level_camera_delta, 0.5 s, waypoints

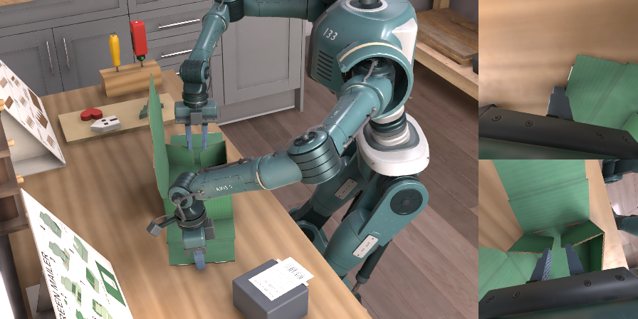R -139 998 1561, -2 99 -14, 100 3 8, 29. L -115 1064 1164, 9 100 0, -8 1 100, 0. Base. Camera 1877, -1 56 83, 100 2 0

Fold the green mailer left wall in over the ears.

R501509502501500498501 L503484509499500531500 B500500500
